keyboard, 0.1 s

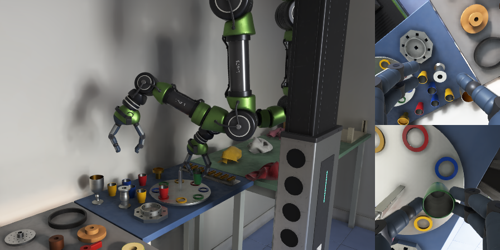R 50 509 1375, 2 100 1, 97 -2 -25, 31, tips 0 -25 145, 12 24 147, -12 24 147. L -206 335 1147, 0 100 0, -99 0 -16, 49, tips 0 34 145, 12 -32 147, -12 -32 147. Base. Camera 1410, 0 21 98, 100 -1 0

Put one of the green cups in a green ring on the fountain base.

R> f8 s9 q1 x15
